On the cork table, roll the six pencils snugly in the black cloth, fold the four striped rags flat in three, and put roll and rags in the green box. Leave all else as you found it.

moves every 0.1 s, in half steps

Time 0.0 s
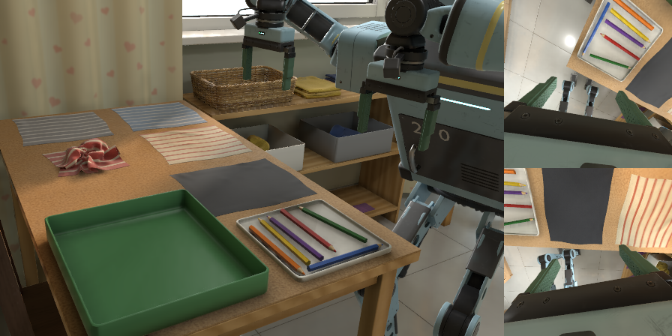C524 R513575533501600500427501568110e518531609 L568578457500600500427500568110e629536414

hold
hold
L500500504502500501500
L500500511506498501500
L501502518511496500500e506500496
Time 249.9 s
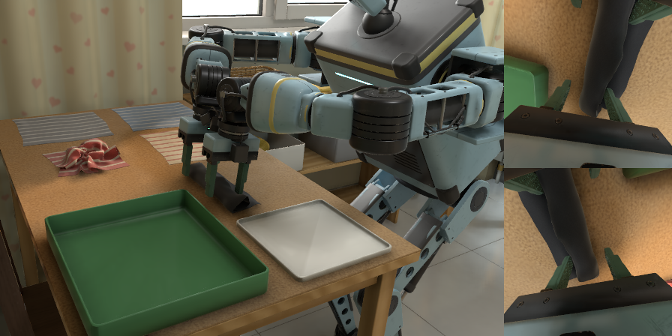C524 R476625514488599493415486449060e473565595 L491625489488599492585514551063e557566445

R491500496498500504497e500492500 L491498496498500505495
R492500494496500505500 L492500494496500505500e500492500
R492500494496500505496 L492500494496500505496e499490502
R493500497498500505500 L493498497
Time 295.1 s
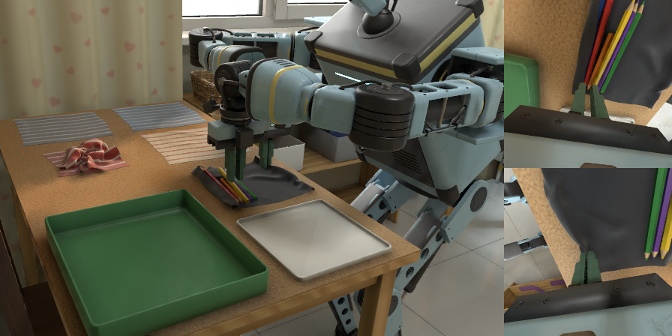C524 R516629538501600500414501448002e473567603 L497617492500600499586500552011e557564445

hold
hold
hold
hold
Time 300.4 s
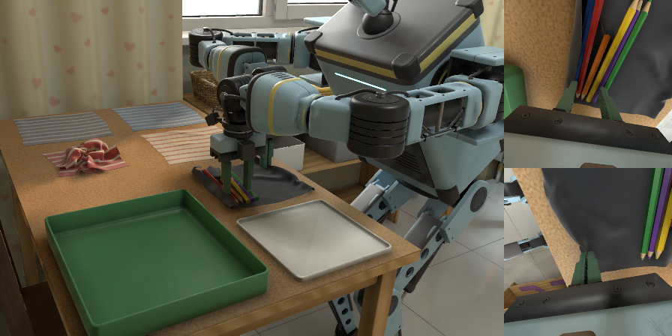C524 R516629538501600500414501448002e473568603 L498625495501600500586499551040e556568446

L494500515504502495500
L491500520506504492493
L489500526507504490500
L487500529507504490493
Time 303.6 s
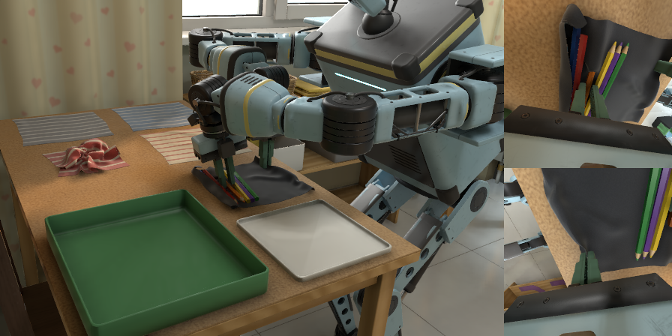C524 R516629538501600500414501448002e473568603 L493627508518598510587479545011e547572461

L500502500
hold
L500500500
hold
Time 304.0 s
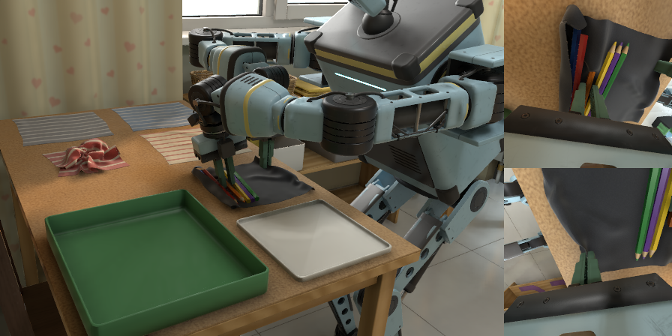C524 R516629538501600500414501448002e473568603 L493627508518598510587479545011e547572461

hold
hold
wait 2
L500500500500500500504
hold
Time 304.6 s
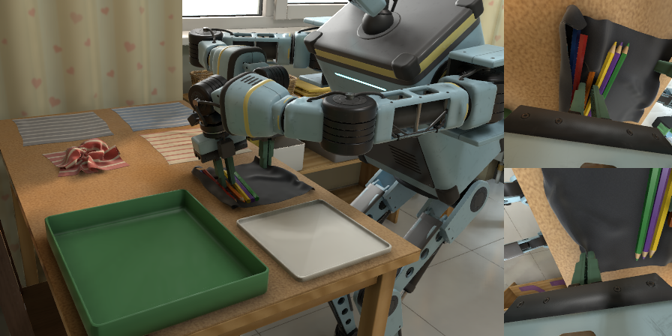C524 R516629538501600500414501448002e473568603 L493627508518598510587479545012e547572461

L502500501499500502503
hold
L502502501498500504500
hold
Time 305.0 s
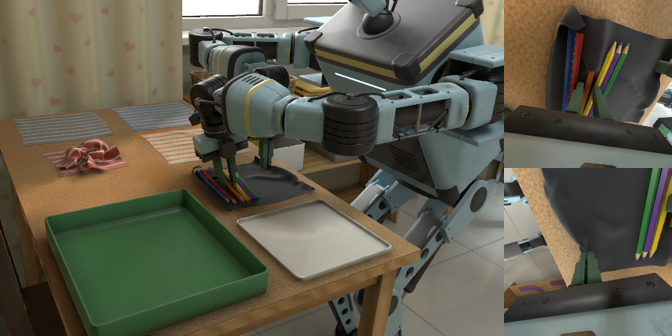C524 R516629538501600500414501448002e473568603 L493627508517598509587481545018e548572460

L502502501498502504500
L500502500497500503500
L500502500497500503500
L500504500498500505500
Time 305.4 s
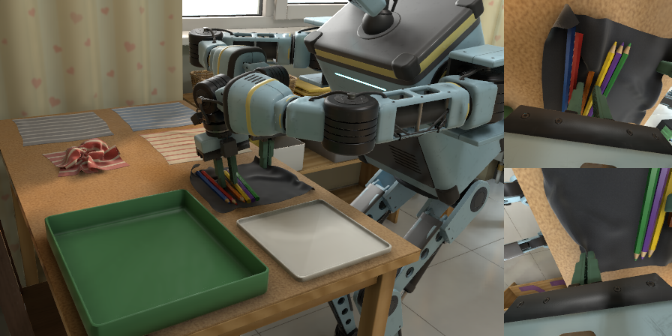C524 R516629538501600500414501448002e473568603 L493627508515599507588484545018e548572460

L500506500498500505500
L500504500498500504500
hold
L500500500499500502500
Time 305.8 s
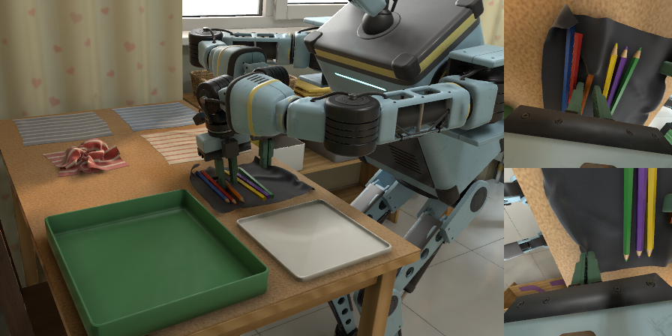C524 R516629538501600500414501448002e473568603 L493628508512599506588487545018e548572459

hold
hold
hold
L500500500500500500497
L498500499
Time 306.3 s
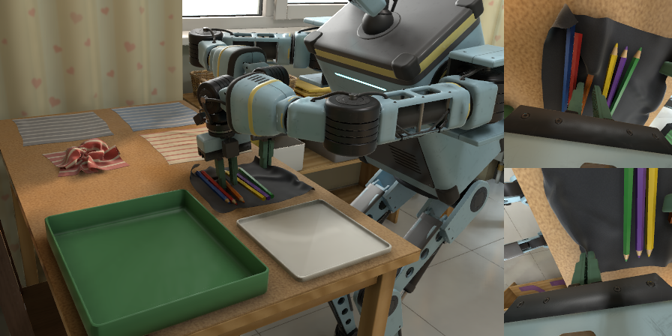C524 R516629538501600500414501448002e473568603 L493628508511599506588487545015e548572459

L498500499500500500497
L498500499500500500497
hold
L500500500500500500497
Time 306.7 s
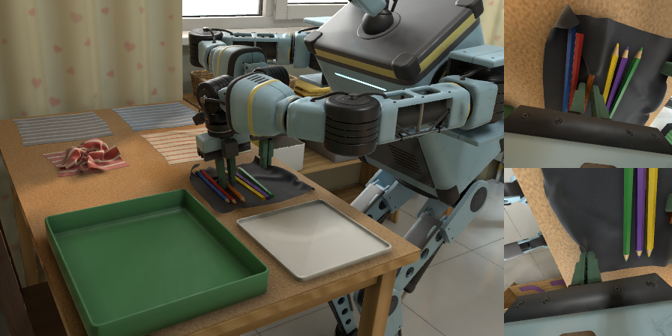C524 R516629538501600500414501448002e473568603 L493628508511599506588487545011e548572459

hold
hold
hold
L498500499500500500497
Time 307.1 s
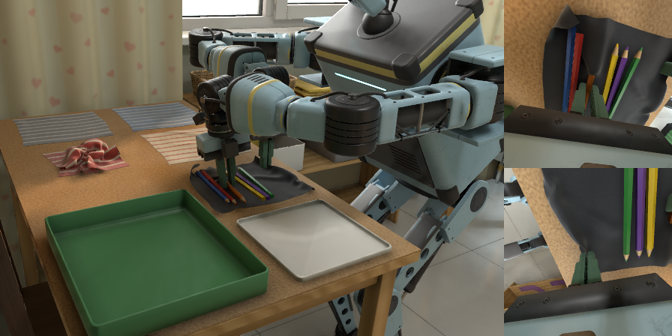C524 R516629538501600500414501448002e473568603 L493628508511599506588487545010e548572459

hold
hold
hold
hold
hold
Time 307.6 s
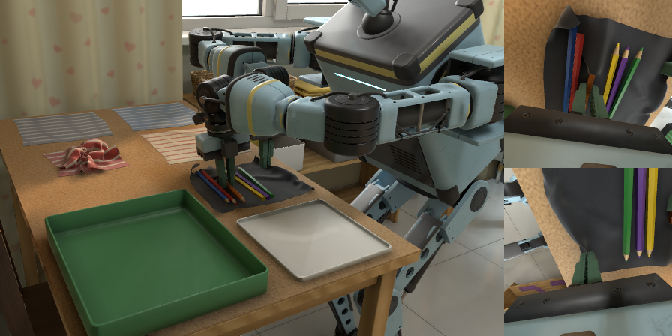C524 R516629538501600500414501448002e473568603 L493628508511599506588487545010e548572459

L505500493
L507500488
L506500485
L506500487
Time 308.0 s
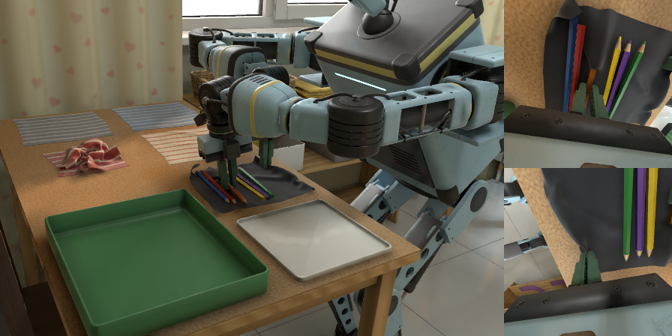C524 R516629538501600500414501448002e473568603 L494628505511599506588487545010e549572457

L506500487
L505500489
L506500492
L505500493
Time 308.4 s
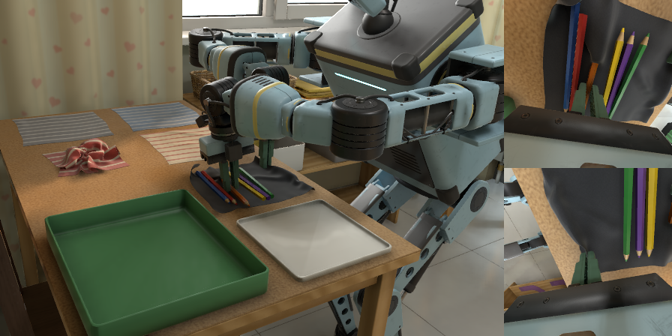C524 R516629538501600500414501448002e473568603 L495628503511599506588487545010e551572455

L502500495
L502500495
L502500496
hold
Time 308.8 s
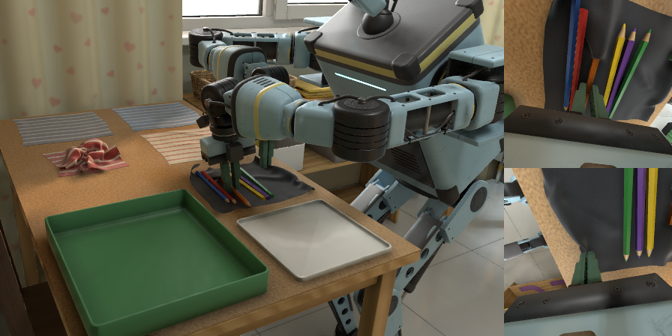C524 R516629538501600500414501448002e473568603 L496628502511599506588487545010e551572454

L501500498
hold
hold
hold
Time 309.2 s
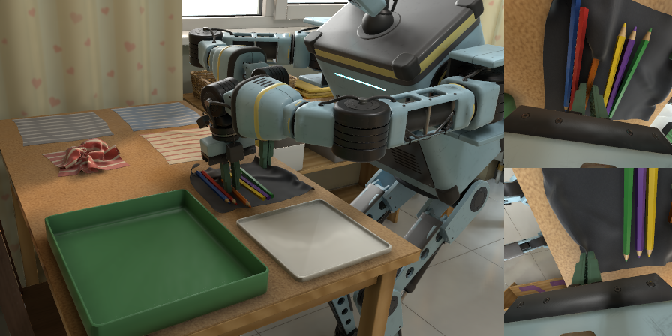C524 R516629538501600500414501448002e473568603 L496628502511599506588487545010e551572453

L501496498493500497500
L502492495488500493500
L503490493488500493500
L504492491488500493500
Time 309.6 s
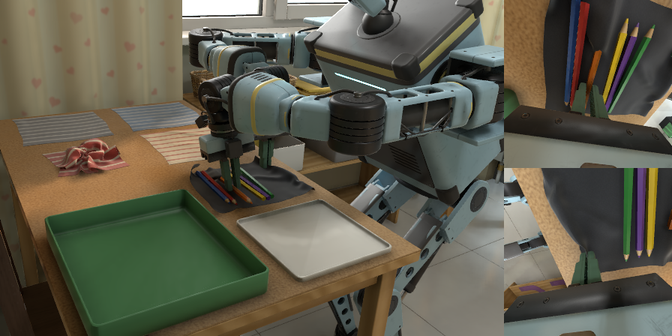C524 R516629538501600500414501448002e473568603 L496626501516599499588487546010e550570456

L504494491492500494500
L504496491495500498500
L505498489496500498500
L507498488
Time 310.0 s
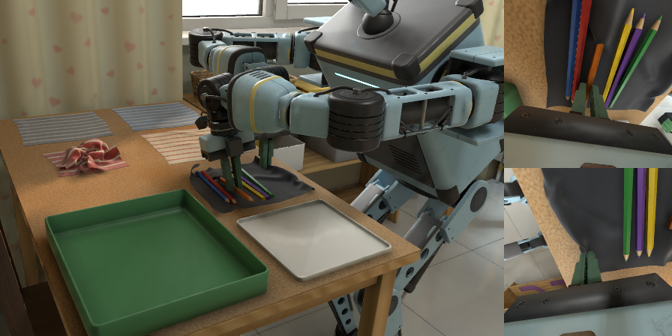C524 R516629538501600500414501448002e473568603 L497626499518598495587487547010e549569457

L507498488
L506498485
L507500484
L508500486e508492486
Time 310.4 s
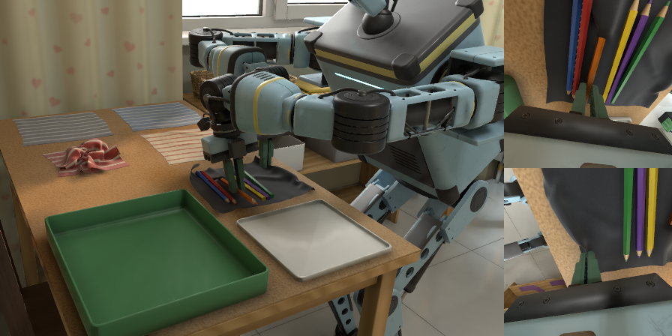C524 R516629538501600500414501448002e473568603 L499625496518598495587487547010e551569454

L507500488
L506498487
L504500491
L502498495
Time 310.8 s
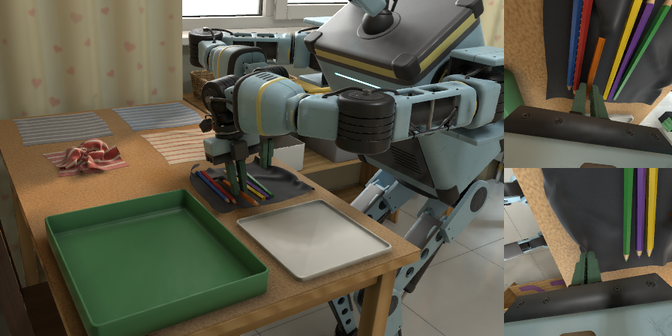C524 R516629538501600500414501448002e473568603 L500625493518598495587487547010e552568452

L501494498502500501500
L500490500504500502500
L500486500505500502500
L500482500507500505500
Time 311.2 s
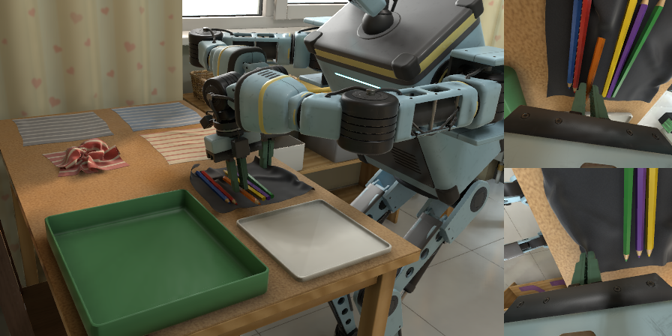C524 R516629538501600500414501448002e473568603 L500623493517599497588486546010e553568450

L500484500507500505500
L500488500505500502500
hold
L500498500
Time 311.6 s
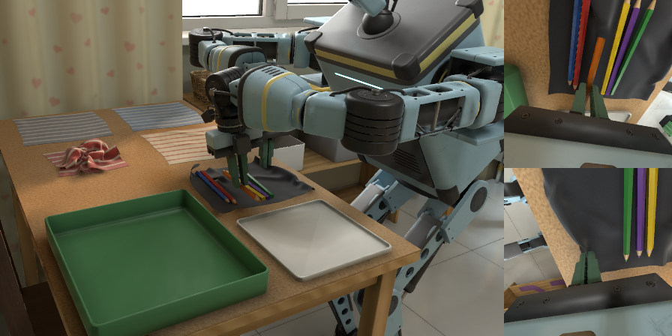C524 R516629538501600500414501448002e473568603 L500621493515599501588487546010e554567448

hold
hold
R505500502500500500510 L513488480500498504500
R510500507500500500522 L525478458500496511500
R511500505 L531474450500496511500
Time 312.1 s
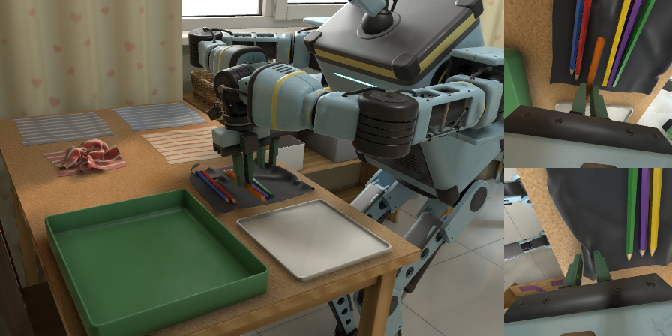C524 R517629539501600500414500448024e473568603 L504618488510600501588491547010e559566443

R509500504500500500512 L528476456499496508500
R507498505 L523478462499496508500e538484462
R503496503500500500508 L522480466499496506500e536482468
R502486501 L520484469499496506500
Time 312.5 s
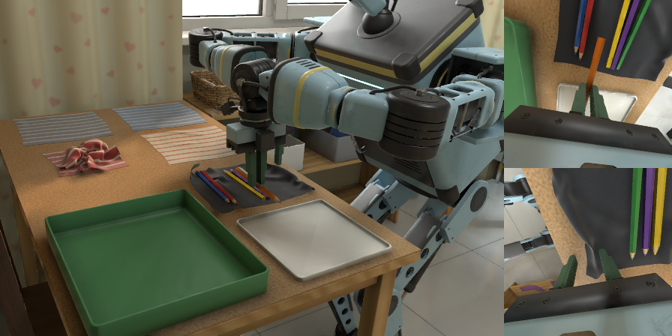C524 R518628540501600500414500448042e473567603 L509613480504600500587497550010e567563434

R502476501500500500508 L516486472
R500468500 L514488478500498504500
R498464499500500500510 L509490484
R493468491 L507494490
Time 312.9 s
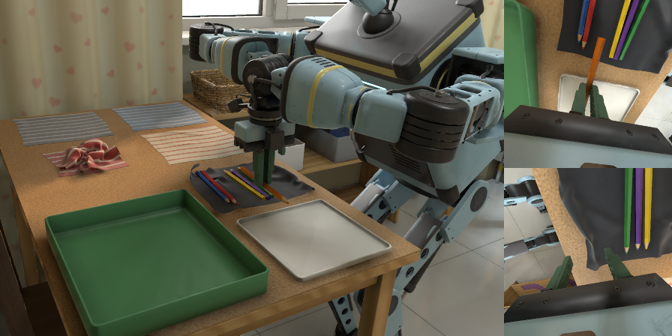C524 R518621540501600499414500448060e473564603 L511611475501600500586499551010e572562430

R486476481500500500512 L505496493500498500500
R475480467 L502498496
R466482457500500500511
R461484448
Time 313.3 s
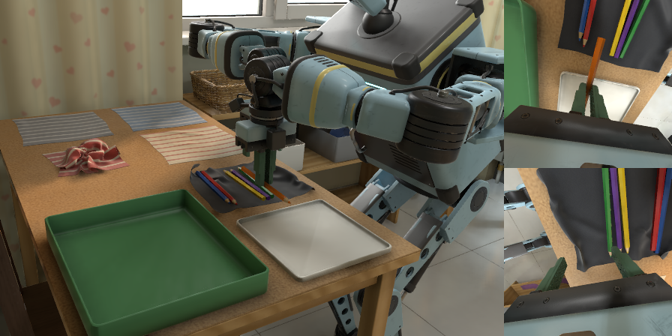C524 R514617533501600500414500448083e473562600 L512610475501600500586499552010e573562429

R459488445500500500507
R459492449e503488473
R462494453500500500504e503492473
R466500459e503502473
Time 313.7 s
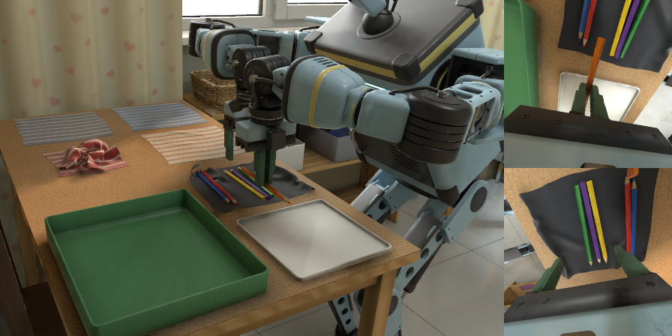C524 R504615521501600500414501448094e473560593 L512610475501600500586499552010e573562429

R468506464499500502504e503506477
R469510467e504502482 L500500500
R469514467499500502503
R472518470
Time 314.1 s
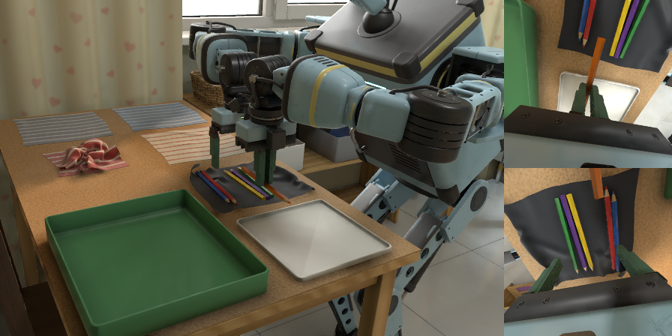C524 R497618514500600500414500448101e474561588 L512610475501600500586499552010e573562430

R474516474
R480512480
R489508486
R494504493
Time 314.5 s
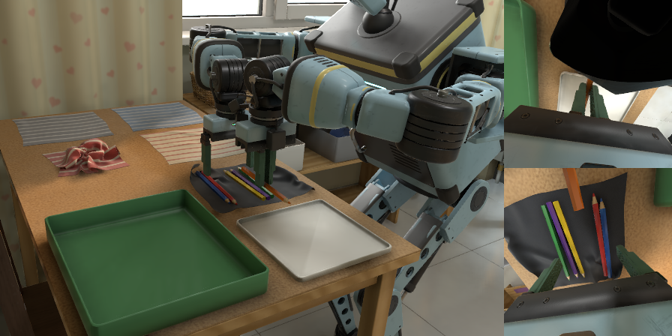C524 R494620510500600500414500448101e475563585 L512610475501600500586499552010e573562430

hold
hold
hold
R502508501
R502518501
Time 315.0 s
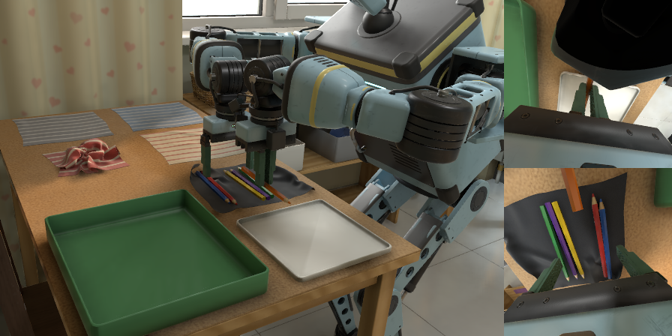C524 R494621510500600500414500448101e475563585 L512610475501600500586499552010e573562430

R500522500
R500520500
R502516501
R502514501
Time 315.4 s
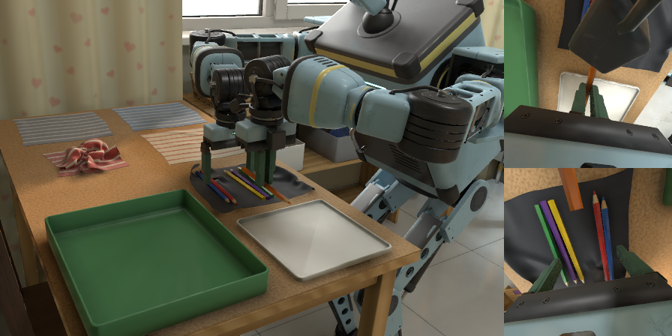C524 R494626510500600500415500448101e475566585 L512610475501600500586499552010e573562430

R500512500
R498510499
R500508500
R500506500
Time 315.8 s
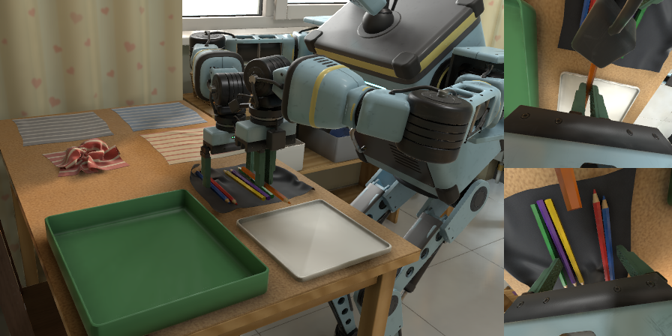C524 R494628510500600500414500448101e475567585 L512610475501600500586499552010e573562430

R500506500
R500506500
hold
R502508501
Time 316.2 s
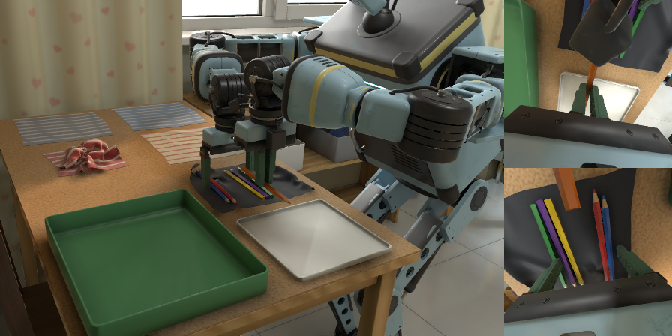C524 R494628510501600500414500448101e475568585 L512610475501600500586499552010e573562430

hold
R502508501
R500508500499500502500
R500508500499500502497
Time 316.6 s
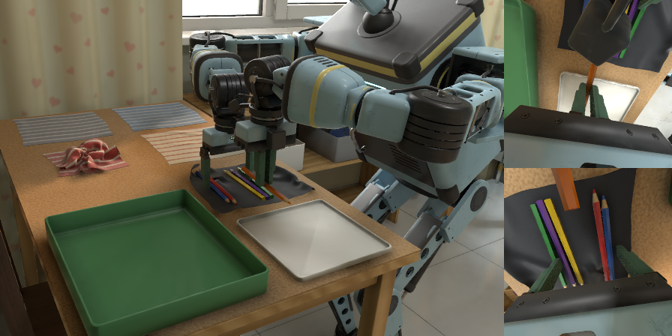C524 R494628510501600500414501448101e475568585 L512610475501600500586499552010e573562430

hold
R502506501499500502497
R500500500
hold
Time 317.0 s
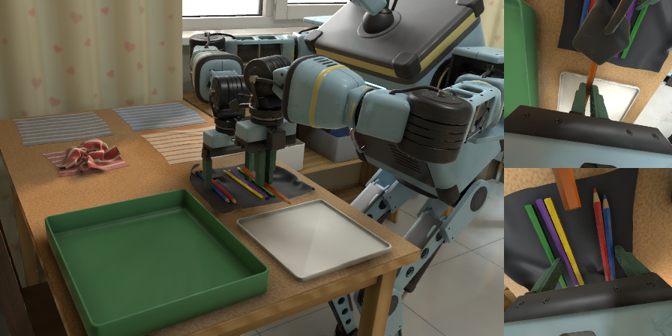C524 R494629510500600500414500448095e475568585 L512610475501600500586499552010e573562429

R498500499499500502497
hold
R500500500500500500497
hold
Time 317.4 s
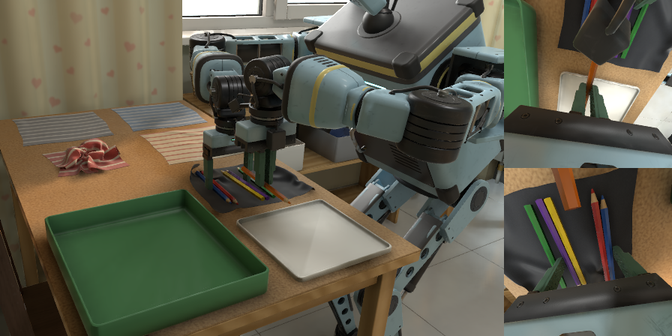C524 R494629510500600499414500448089e475568585 L512610475501600500586499552010e573562430

hold
R500500500500500500497
hold
R498500499500500500497
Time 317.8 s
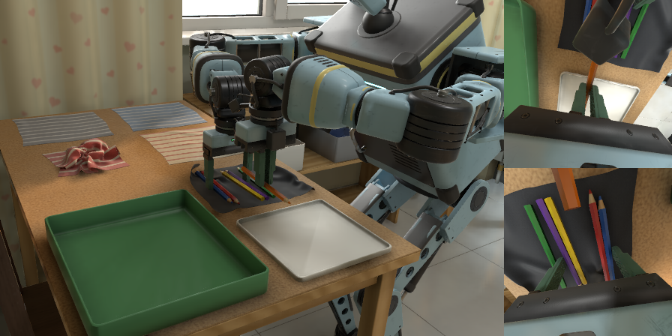C524 R494629510500600499414500448083e475568585 L512610475501600500586499552010e573562430

hold
R500500500
R500500500500500500497
hold
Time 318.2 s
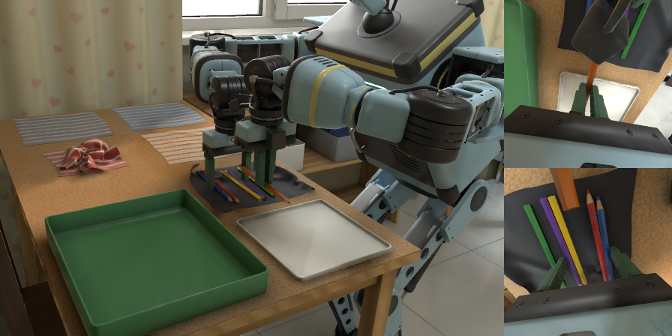C524 R493629510500600499414500448080e475568585 L512610475501600500586499552010e573562430

R500500500500500500497
hold
R500500500500500500497
hold
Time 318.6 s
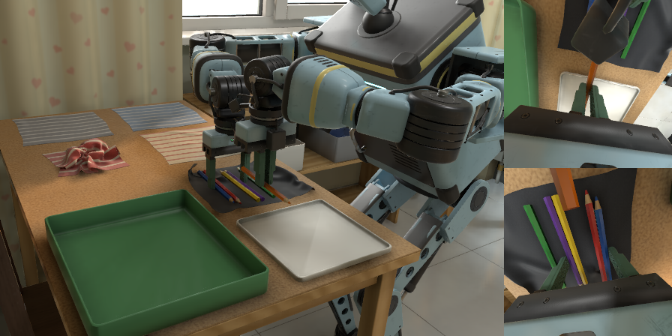C524 R493629510500600499414500448074e475568585 L512610475501600500586499552010e573562430

R498500499500500500497
hold
R500500500500500500497
hold
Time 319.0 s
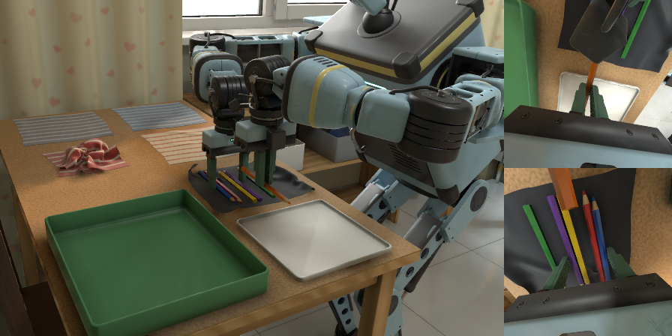C524 R493629510500600499414500448068e475568585 L512610475501600500586499552010e573562430

R500500500500500500497
hold
R500500500500500500497
hold
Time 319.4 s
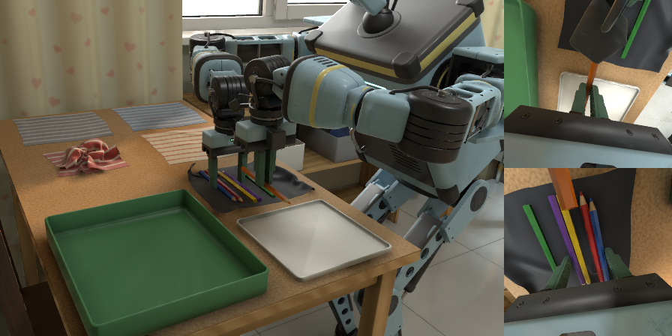C524 R493629510500600499414500448062e475568585 L512610475501600500586499552010e573562430

R500500500500500500497
hold
hold
R500500500500500500497
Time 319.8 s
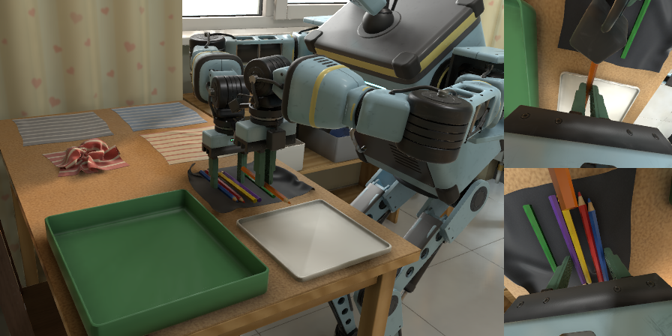C524 R493629510500600499414500448056e475568585 L512610475501600500586499552010e573562430

hold
R498500499500500500497
hold
hold
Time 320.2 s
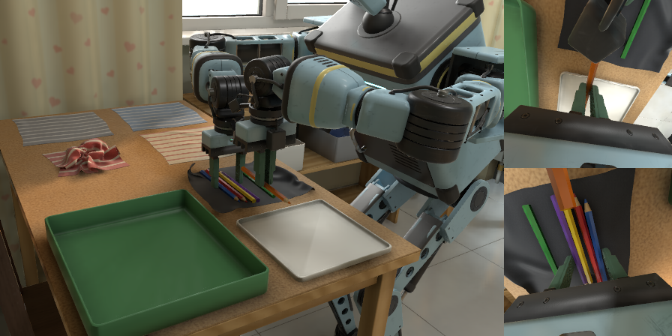C524 R493629510500600499414500448053e475568585 L512610475501600500586499552010e573562430

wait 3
R500500500500500500497
R500500500500500500496
hold
hold
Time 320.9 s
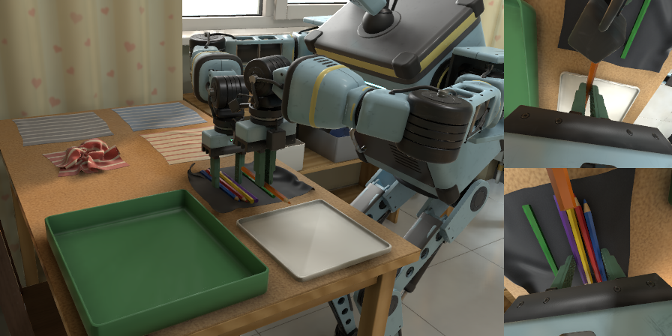C524 R493629510500600499414500448049e475568585 L512610475501600500586499552010e573562430

R500500500500500500497
hold
R500500500500500500497
hold
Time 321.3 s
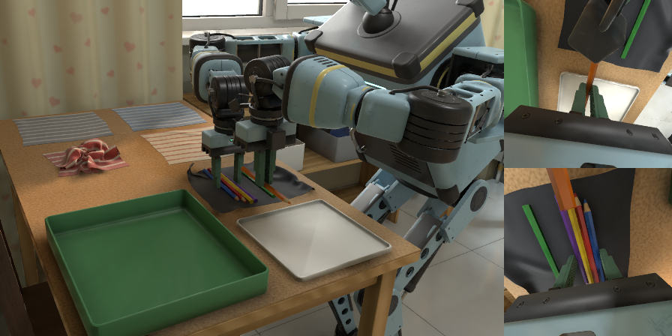C524 R493629510500600499414500448043e475568585 L512610475501600500586499552010e573562430

hold
hold
hold
hold
